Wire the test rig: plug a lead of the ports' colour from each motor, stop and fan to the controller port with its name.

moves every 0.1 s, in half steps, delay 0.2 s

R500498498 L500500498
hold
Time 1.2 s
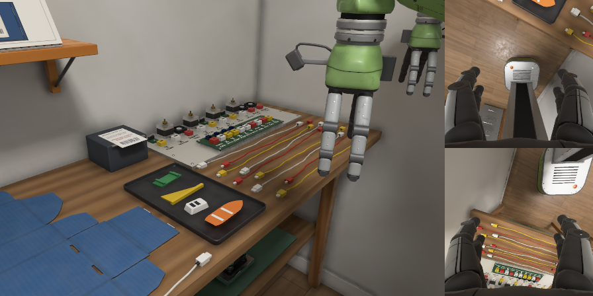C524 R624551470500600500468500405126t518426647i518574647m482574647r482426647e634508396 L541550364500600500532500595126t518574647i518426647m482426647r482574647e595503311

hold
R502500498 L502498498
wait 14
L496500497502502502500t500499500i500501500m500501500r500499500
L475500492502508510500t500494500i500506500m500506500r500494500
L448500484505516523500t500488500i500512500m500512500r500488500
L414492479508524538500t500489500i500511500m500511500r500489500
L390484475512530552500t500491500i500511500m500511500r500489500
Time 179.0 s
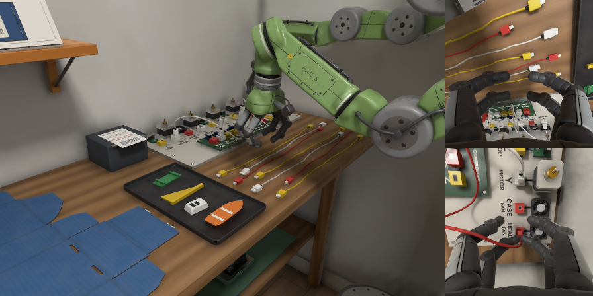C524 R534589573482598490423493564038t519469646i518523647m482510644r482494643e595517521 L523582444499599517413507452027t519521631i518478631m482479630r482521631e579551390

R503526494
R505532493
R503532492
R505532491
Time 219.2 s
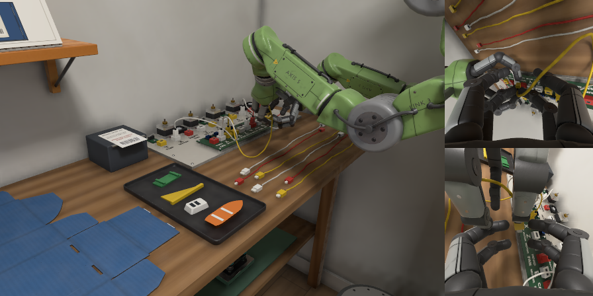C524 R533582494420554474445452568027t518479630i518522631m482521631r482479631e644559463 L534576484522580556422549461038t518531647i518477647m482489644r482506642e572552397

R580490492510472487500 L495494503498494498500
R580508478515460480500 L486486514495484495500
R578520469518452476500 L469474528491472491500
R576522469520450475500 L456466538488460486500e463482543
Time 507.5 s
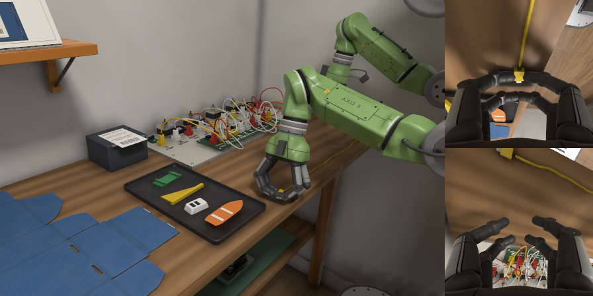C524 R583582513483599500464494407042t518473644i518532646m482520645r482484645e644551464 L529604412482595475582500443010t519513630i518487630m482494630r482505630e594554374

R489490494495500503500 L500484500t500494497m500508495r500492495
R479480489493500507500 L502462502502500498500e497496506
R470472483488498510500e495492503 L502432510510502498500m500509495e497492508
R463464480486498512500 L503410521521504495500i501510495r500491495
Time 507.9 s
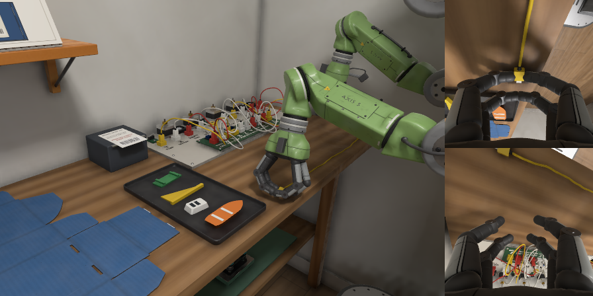C524 R580580511481598497464490407048t518469647i518533647m482522647r482482647e643550465 L529600413482595475582500443010t519513630i518487630m482494630r482505630e594553375

R461464480484498512500 L503402531529506492500t500493497i501511494m500510494r500490494
R461462478484500512500e491486509 L505410547536506491500e493472517
R461462478486500514500e483490516 L509430570542508490500i501511494e485494520
R461462480486500512500e481492517 L511456589546510489500t499493496i501512494e481512519
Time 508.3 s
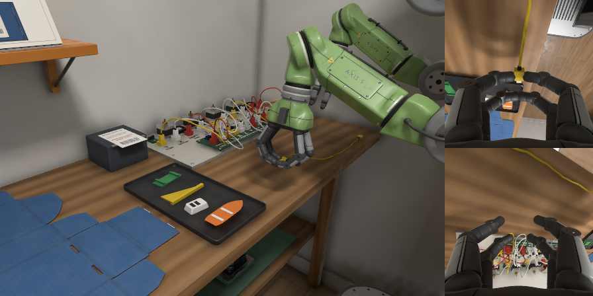C524 R572573507473595487466477409048t518469647i518533647m482522647r482482647e640546468 L530581420486599495580508441010t519513630i518487630m482494630r482505630e594547377

R461464480484498512500e481488517 L511478599548510489500e481520517
R461464480484498512500 L512494605548510489500
R463464478486500514500 L514502605548510489500
R465470478488500512500 L516508608548510489500
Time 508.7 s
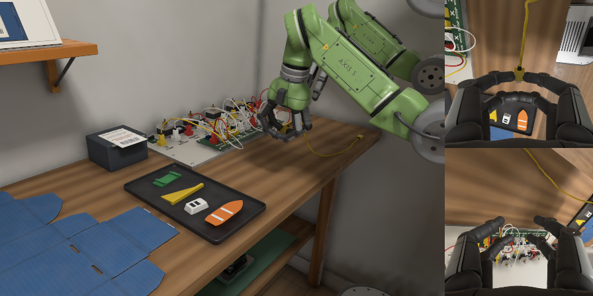C524 R563565503465591476469465412048t518469647i518533647m482522647r482482647e636543471 L533575441494596528577522440010t518513630i518487630m482494630r482505630e590551381

R467482479488500510500 L516512606546510491500
R471494479491500509500 L514518607546510491500
R480508483495500505500 L512522605544508491500
R488516488 L514526605544508493500
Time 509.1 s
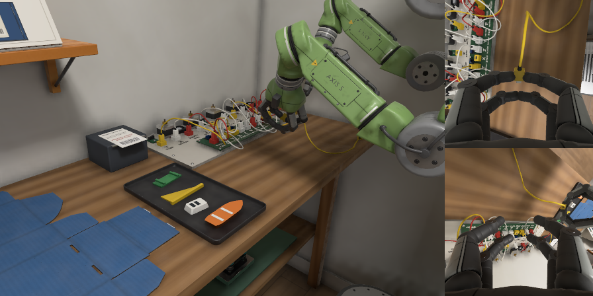C524 R556561498458586469472456415048t518469647i518533647m482522647r482482647e634543473 L536577464504582557575535444010t518513630i518487630m482494630r482505630e587558383

R494520489 L514526605544508493500
R495518491 L514526595540506492500
R497514491 L511520574531504495500
R499508496 L507514548521502497500
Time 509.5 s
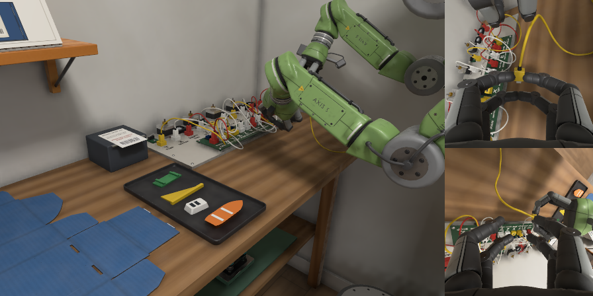C524 R553565496458585469472455415048t518469647i518533647m482522647r482482647e634546472 L539581486513562578575545452010t518513630i518487630m482494630r482505630e583564385

L503508523
R502500498
hold
hold
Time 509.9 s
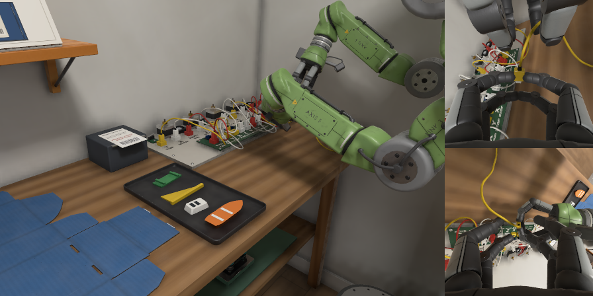C524 R553566495457585469472455415048t518469647i518533647m482522647r482482647e634547472 L540582493515554583575548455010t518513630i518487630m482494630r482505630e582566386

hold
R499506496498500502500 Le502486498
R497516493
R495526491497502504500
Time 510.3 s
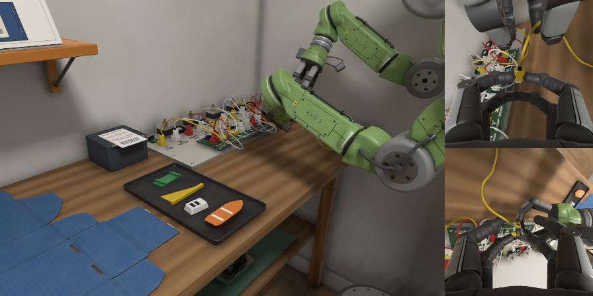C524 R553567495457585468472454415048t518469647i518533647m482522647r482482647e634547472 L540583493515554583575548455010t518513630i518487630m482494630r482505630e583565386

R494532487497502504500
R492528487
R492524489
R495518491
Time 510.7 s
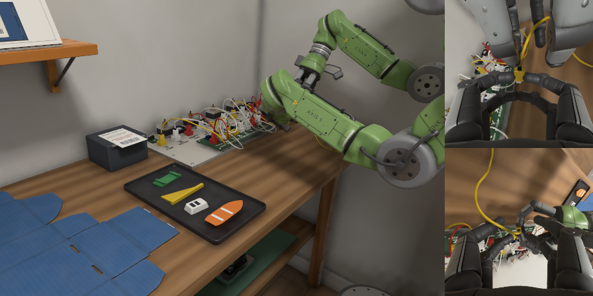C524 R551573493456583467473453416048t518469647i518533647m482522647r482482647e635550470 L540583493515554583575548455010t518513630i518487630m482494630r482505630e583564386

R497512493
hold
hold
hold
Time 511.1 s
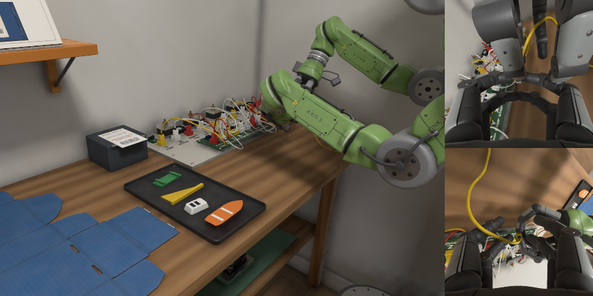C524 R550576492455583467473452416048t518469647i518533647m482522647r482482647e636552470 L540583493515554583575548455010t518513630i518487630m482494630r482505630e583564386

Rm500485497r500517494
Rm500481493r500519492
Rm500481492r500519491
Rm500482491r500518490
Rm500482491
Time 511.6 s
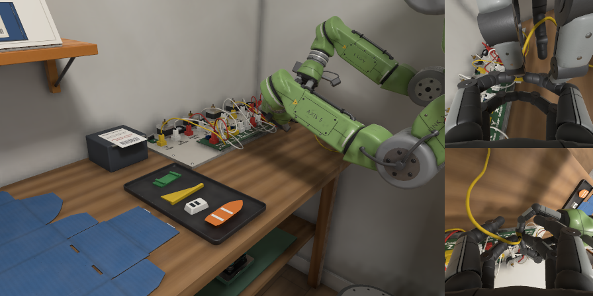C524 R550576492455583467473452416048t518469647i518533647m482510644r482493643e636552470 L540583493515554583575548455010t518513630i518487630m482494630r482505630e583564386

hold
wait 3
Lt500497498i500506497m500505497r500495497
Lt500500501i500501500m500501500r500499500
Lt500501500i500499500m500499500r500501500
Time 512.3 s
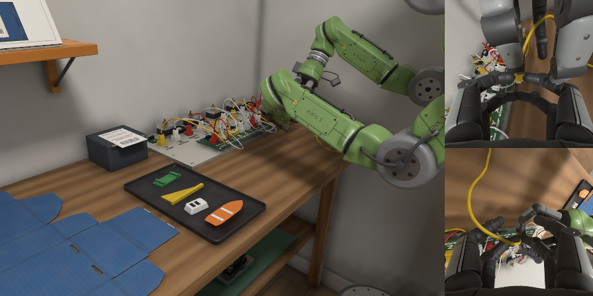C524 R550576492456583467473453416048t518469647i518533647m482510644r482493643e636552470 L540583493515554583575548455010t518513630i518487630m482494630r482505630e583564386

Lt500502500i500499500m500498500r500502500
Lt500502499i500498499m500498499r500502499
Lt500503500i500497500m500497500r500503500
Lt500508500i500491500m500489500r500512500
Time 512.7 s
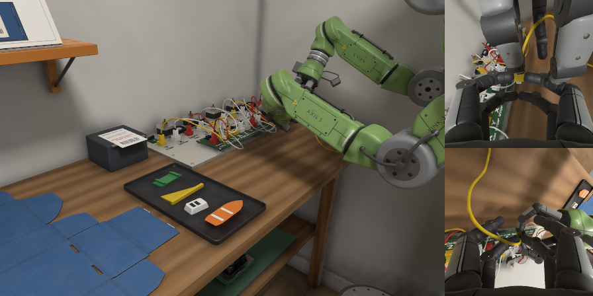C524 R550576492455583467473452416048t518469647i518533647m482510644r482494642e636552470 L540583493515554583575548455014t518515630i518485630m482492630r482507630e583564386

Lt500506500m500488500r500513500
Lt501503500i500496500m500491500r500510500
Li500501500
hold
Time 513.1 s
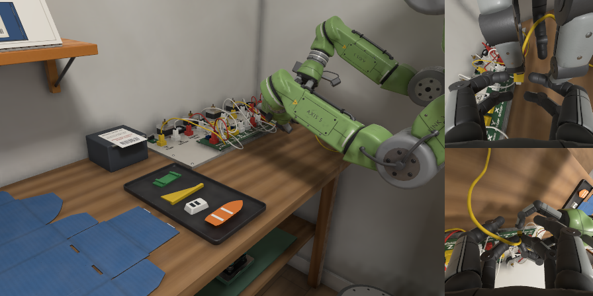C524 R550575492455583467473452416048t518469647i518533647m482510644r482494642e636552470 L540583493515554583575548455029t518522630i518477631m482481630r482519630e583564386

Li500501500
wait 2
L501494492
L499486480500502500500
L500478458498506502500
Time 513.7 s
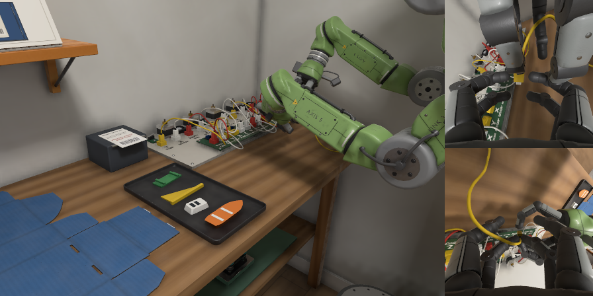C524 R550576492455583467473452416048t518469647i518533647m482510644r482494642e636552470 L540583493515554583575548455027t519521630i518479630m482479630r482521630e583564386

L506478436493514505500
R498494502498506498500 L517488426487526508500
R491486507495518495500 L529506428478540511500
R481472515491532491500 L537518433474548514500
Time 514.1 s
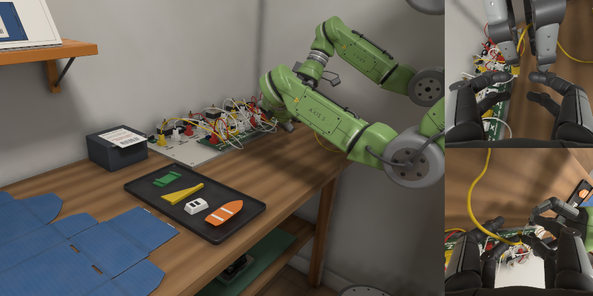C524 R550575492455583467472452417048t518469647i518533647m482510644r482494642e635552470 L541579483519557580571549449027t519521630i518479630m482479630r482521630e586562384

R472462522488544484500 L536522435473550516500
R466458525485552479500 L530522434473550516500
R462462521485554479500 L522520437475550518500
R461470514485554481500 L509516439479550521500
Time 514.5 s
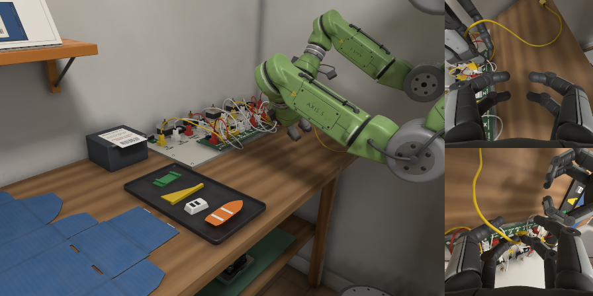C524 R545570496455585472448450430048t518469647i518533647m482510644r482494642e630546473 L548583468535572560544543422027t519521630i518479630m482479630r482521630e584559385

R461478506485554481500 L499512439480550523500
R459486502485556479500e479486505 L489508442482552526500e491464507
R456494497487554480500 L480508446486552528500
R454500495487554480500 L471504451490550529500
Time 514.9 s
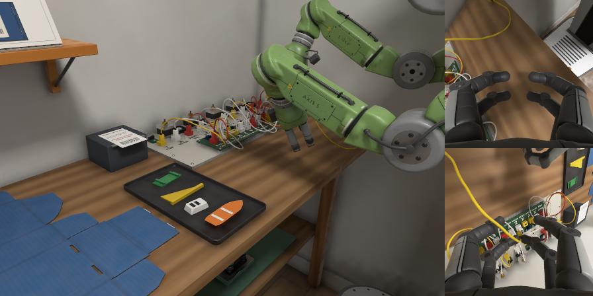C524 R537564499459589479420454463048t518469647i518533647m482510644r482494642e622540476 L549586455539585535508535407027t519521630i518479630m482479630r482521630e582553387

R455504491485556481500 L468502459492548529500
R453504489485556481500 L464496468495548532500
R453504489485554481500 L461494476497550532500
R455504489485554481500 L458492485501548531500
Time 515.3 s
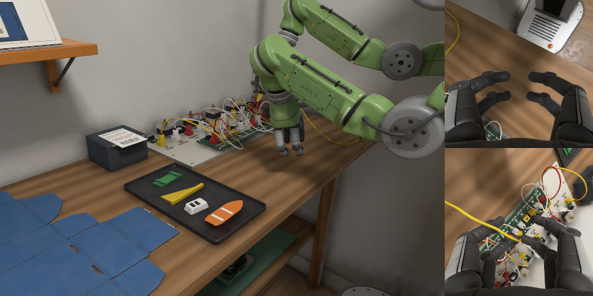C524 R527565498465592485406465503048t518469647i518533647m482510644r482494642e613534477 L542587445529594517467526409027t519521630i518479630m482479630r482521630e582549387

R455506489485554481500 L456486495506548529500
R453510491487556482500 L453484503508548529500
R453516491487556482500 L452482507508548529500
R461536492488546484500 L456484507508542526500
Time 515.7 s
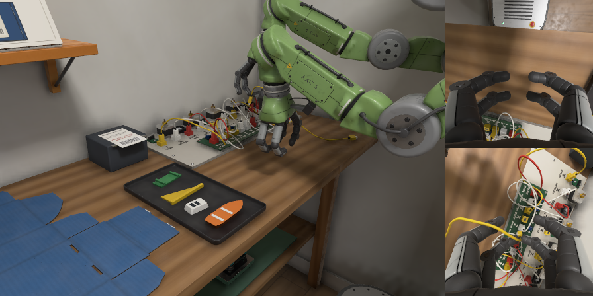C524 R517567496474595486411482542048t518469647i518533647m482510644r482494642e602527479 L532585442513598512433517428027t519521630i518479630m482479630r482521630e579551389

R475566494492532489500 L467488507507534521500
R488574496495518495500 L479492505504522513500
R498552500498508500500 L493494503503510507500
R502524500
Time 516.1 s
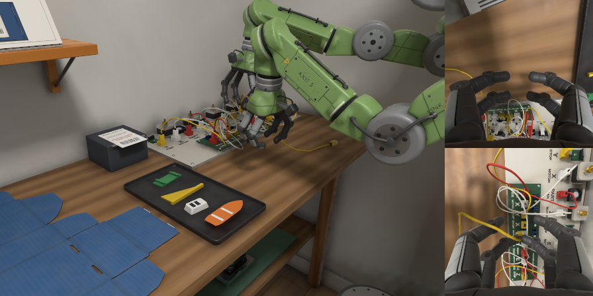C524 R510577495481597486426495567048t518469647i518533647m482510644r482494642e595526479 L523583444500599515414508450027t519521630i518479630m482479630r482521630e577556391

L504498499
hold
hold
R502500500
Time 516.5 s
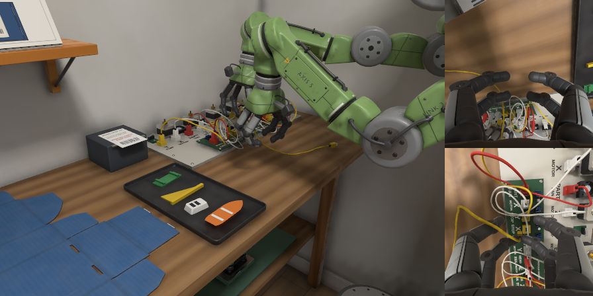C524 R509582495480597485428495569048t518469647i518533647m482510644r482494642e595528479 L523582444499599516412507453027t519521630i518479630m482479630r482521630e577557391

hold
hold
hold
hold
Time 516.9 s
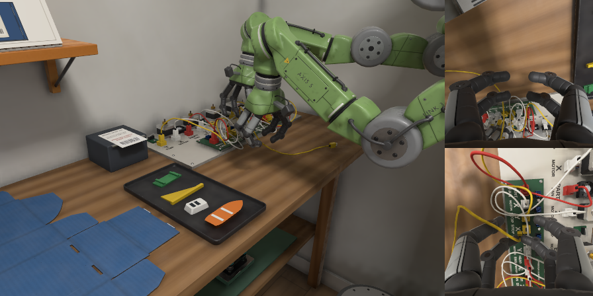C524 R509582495480597486428495569048t518469647i518533647m482510644r482494642e595528479 L523582444499599516412507452027t519521630i518479630m482479630r482521630e577557391

hold
hold
R495504507496498499500
R488508514494496501500
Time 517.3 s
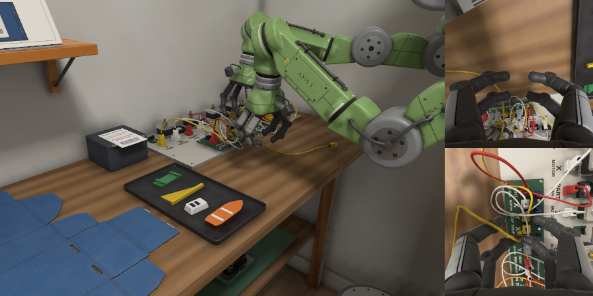C524 R509582495480597486428495569048t518469647i518533647m482510644r482494642e595528479 L523582444499599516412507452027t519521630i518479630m482479630r482521630e577557391

R485510518494496501500
R486510514494496501500
R493506509496498501500
R499504504
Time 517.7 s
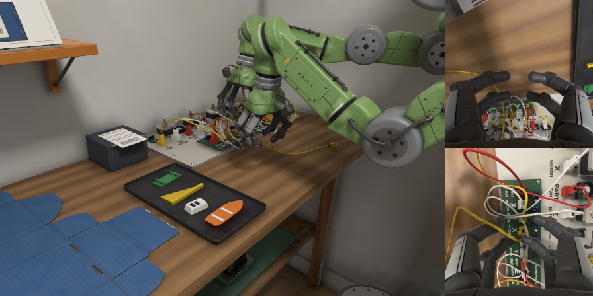C524 R507584497480596482426497567048t518469647i518533647m482510644r482494642e592527482 L523582444499599516412507452027t519521630i518479630m482479630r482521630e577557391

R502502500
R502502498
hold
hold
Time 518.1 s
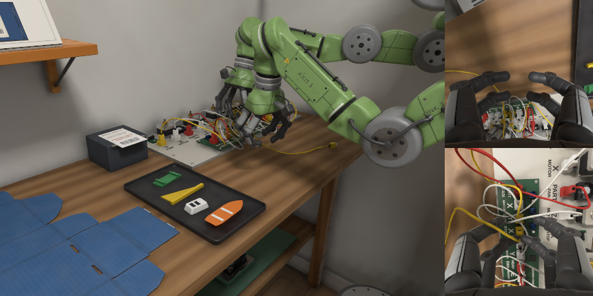C524 R506585498480596480426498567048t518469647i518533647m482510644r482494642e591527483 L523582444499599516412507452027t519521630i518479630m482479630r482521630e577557391

hold
R500498498500498500500
R499500496
R501502496500498502500
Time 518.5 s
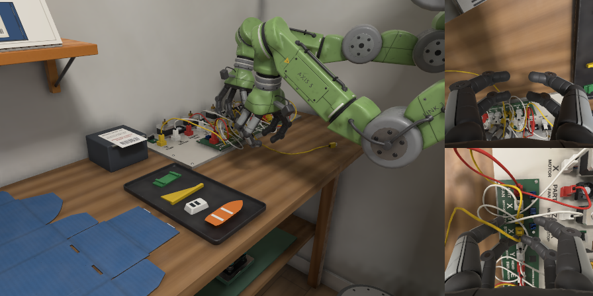C524 R506585498480596480425498566048t518469647i518533647m482510644r482494642e590527483 L523582444499599516412507452027t519521630i518479630m482479630r482521630e577557391

R502504498
R504504503
R504504503
R504504501
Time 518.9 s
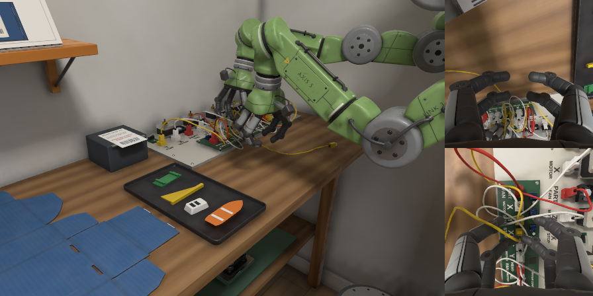C524 R505586498480596479425498566048t518469647i518533647m482510644r482494642e591527483 L523582444499599516412507452027t519521630i518479630m482479630r482521630e577557391

R502506500
hold
hold
hold
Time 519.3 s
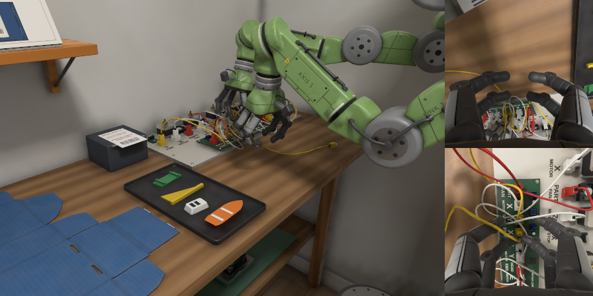C524 R506587498479596480425498566048t518469647i518533647m482510643r482494642e591528483 L523582444499599516412507452027t519521630i518479630m482479630r482521630e577557391

R504514499500500498500
R505524497
R505530495
R507536493
